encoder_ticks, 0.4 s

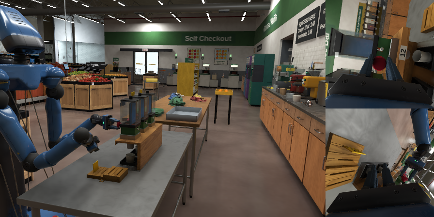R joints -7 25 103 64 -114 -2, 498 18 162, -17 81 -56, -62 36 70, 18. L joints 27 -8 137 61 -59 46, 518 251 242, 93 -37 0, 1 2 -100, 37. Torso joints 493. Base. Camera 1215 -1154 634, -27 95 -18, 96 27 3
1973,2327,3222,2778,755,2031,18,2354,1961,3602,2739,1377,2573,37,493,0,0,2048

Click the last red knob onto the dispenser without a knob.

1992,2310,3241,2751,755,1821,18,2336,1952,3595,2719,1406,2588,0,493,0,0,2048
